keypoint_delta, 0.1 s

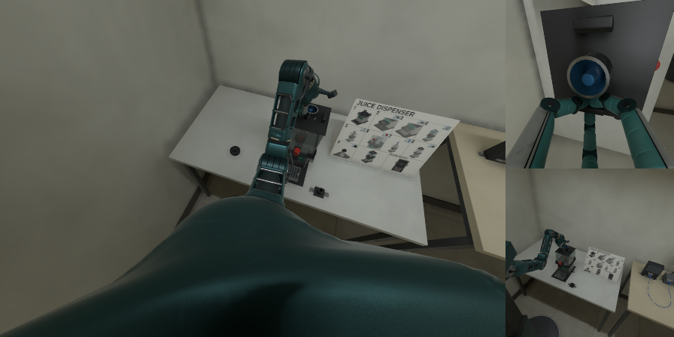R 183 481 527, 9 97 24, -75 23 -62, 8, tips 0 -9 149, 7 4 148, -17 10 151. Base. Camera 792, 0 88 47, 100 0 0

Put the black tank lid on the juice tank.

R500499500520495517480507484t500481504i517510505m495503501 B500500500
